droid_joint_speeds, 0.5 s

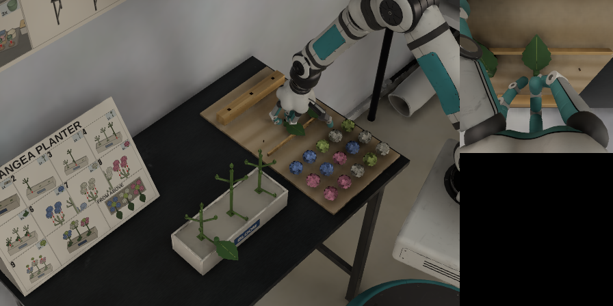R joints 20 44 105 3 18 -43, 601 -188 42, 22 -6 -97, 92 36 18, 92, tips 0 -118 127, -6 3 132, 14 20 147, 10 -16 110, -23 -7 147. Torso joints 672. Base. Camera 37 1121 1545, 32 -56 -76, -87 -49 0

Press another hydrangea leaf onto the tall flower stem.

[0.00, 0.04, -0.02, -0.01, -0.02, 0.03, 0.43, 0.000, 0.000, 0.000, 0.000, 0.000, 0.000, -0.003, -0.004, 0.000, 0.000, 0.000, 0.000, 0.005, 0.002, 0.000, 0.000, 0.000, 0.000, 0.000]
